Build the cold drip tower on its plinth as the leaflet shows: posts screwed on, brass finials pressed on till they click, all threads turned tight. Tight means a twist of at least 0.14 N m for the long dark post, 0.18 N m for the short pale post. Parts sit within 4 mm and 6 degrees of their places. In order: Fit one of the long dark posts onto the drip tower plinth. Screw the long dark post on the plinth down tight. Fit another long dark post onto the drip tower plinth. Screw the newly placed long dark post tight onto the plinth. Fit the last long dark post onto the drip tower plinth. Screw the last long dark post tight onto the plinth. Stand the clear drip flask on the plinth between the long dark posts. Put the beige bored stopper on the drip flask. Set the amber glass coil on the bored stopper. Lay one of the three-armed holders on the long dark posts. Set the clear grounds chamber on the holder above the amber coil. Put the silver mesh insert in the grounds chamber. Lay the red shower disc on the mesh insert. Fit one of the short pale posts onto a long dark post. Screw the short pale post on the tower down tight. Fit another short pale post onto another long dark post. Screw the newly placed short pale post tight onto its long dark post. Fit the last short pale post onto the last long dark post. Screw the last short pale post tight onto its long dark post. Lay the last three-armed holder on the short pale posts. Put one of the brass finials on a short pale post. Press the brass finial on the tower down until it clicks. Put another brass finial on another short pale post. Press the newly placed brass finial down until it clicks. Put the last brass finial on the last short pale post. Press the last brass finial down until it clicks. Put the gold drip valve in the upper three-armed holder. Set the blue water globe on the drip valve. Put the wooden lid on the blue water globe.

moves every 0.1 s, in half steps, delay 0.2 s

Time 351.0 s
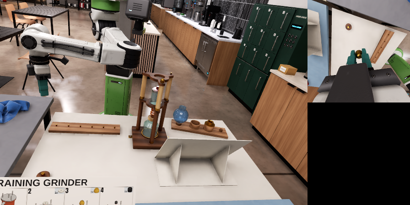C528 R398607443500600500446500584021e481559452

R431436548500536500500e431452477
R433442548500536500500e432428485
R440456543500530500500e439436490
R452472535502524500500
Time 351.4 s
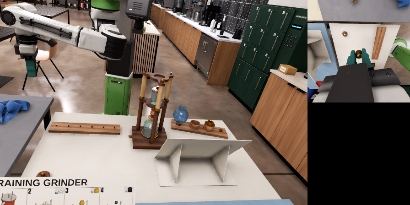C528 R383593454500600500470500596021e466550447

R468488521502516502500
R482506511500508502500
R493508505500504500500
hold
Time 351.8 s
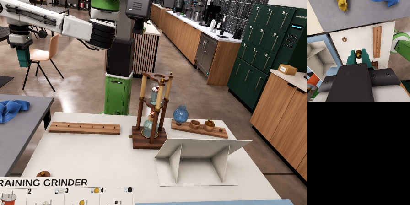C528 R374588460500600500486500599021e455541445

R500500500500500500500
hold
hold
B499502502
B496506506
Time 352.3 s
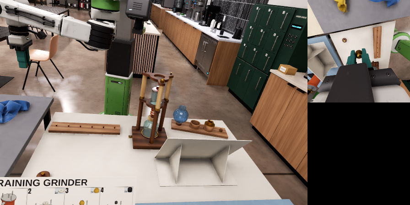C528 R374589460500600500487500599021e454542445

B491511509
B488515512
B485518515
B481522518
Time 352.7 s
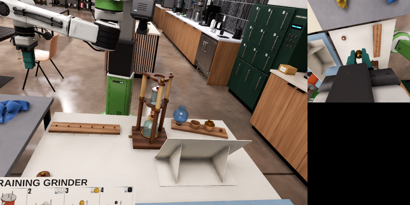C528 R381589461500600500485500599021e460542447

B478526521
B476529524
B473532527
B470535529
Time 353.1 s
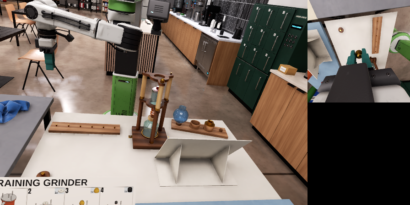C528 R402589465500600500479500598021e480542455

B469537531
B468538532
B466539533
B465541534
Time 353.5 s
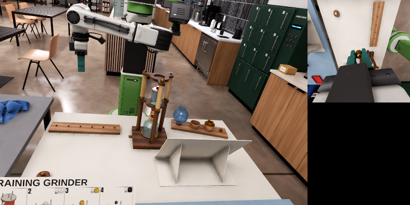C528 R433589473500600500470500595021e511542469

B465541534
B465541534
B465540534
B466539533
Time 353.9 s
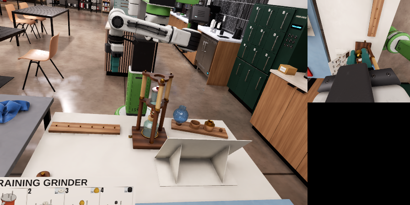C528 R468589486500600500460500592021e545542490

B467538532
B469537531
B471535529
B473531526
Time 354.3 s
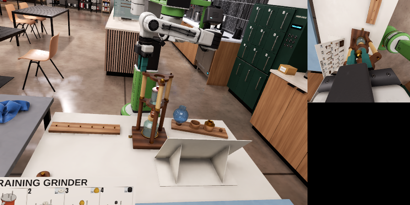C528 R500589502500600500451500587021e577542514

B476528524
B479525521
B482522518
B485518515
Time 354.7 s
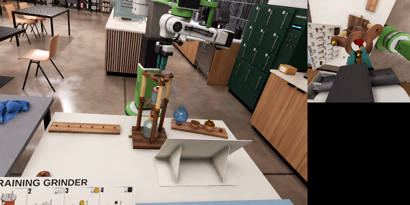C528 R524589516500600500444500583021e600542536

B489514511
B492510508
B495505505
hold
